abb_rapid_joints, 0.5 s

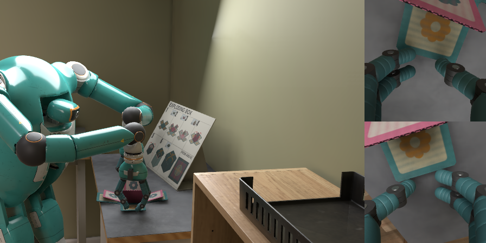R joints 67 36 -53 87 67 -95 42, 491 -110 34, -2 2 -100, 97 25 -1, 22, tips 0 -20 146, 12 19 147, -12 19 147. L joints 57 43 -54 118 64 -99 119, 369 113 35, 2 -3 -100, -73 -68 1, 22, tips 0 20 145, 12 -19 147, -12 -19 146. Torso joints 476. Base. Camera 1119 -1318 593, -35 91 -20, 93 37 3
T_ROB_R: MoveAbsJ [66.8,36.0,-53.1,86.6,66.9,-95.0,42.4], vmax, fine, tool0;
T_ROB_R: g_MoveTo 22.1;
T_ROB_R: Set_thumb [0.0,-20.1,145.6];
T_ROB_R: Set_index [11.5,19.4,146.6];
T_ROB_R: Set_middle [-11.5,19.0,146.6];
T_ROB_L: MoveAbsJ [56.8,43.3,-53.5,117.7,63.6,-98.8,119.1], vmax, fine, tool0;
T_ROB_L: g_MoveTo 22.5;
T_ROB_L: Set_thumb [0.0,20.4,145.1];
T_ROB_L: Set_index [11.5,-19.2,146.9];
T_ROB_L: Set_middle [-11.5,-19.1,146.3];
Set_torso [475.7];
Set_base [0.0,0.0,0.0];

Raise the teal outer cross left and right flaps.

T_ROB_R: MoveAbsJ [66.8,36.2,-55.7,84.6,65.3,-92.8,42.0], vmax, fine, tool0;
T_ROB_R: g_MoveTo 22.2;
T_ROB_R: Set_thumb [0.0,-20.0,145.7];
T_ROB_R: Set_index [11.5,19.5,146.6];
T_ROB_R: Set_middle [-11.5,19.3,146.7];
T_ROB_L: MoveAbsJ [54.9,43.8,-54.9,117.4,61.8,-98.2,118.9], vmax, fine, tool0;
T_ROB_L: Set_thumb [0.0,20.5,145.0];
T_ROB_L: Set_index [11.5,-19.1,147.0];
T_ROB_L: Set_middle [-11.5,-18.4,146.2];
Set_torso [474.8];
Set_base [0.1,-0.2,0.0];
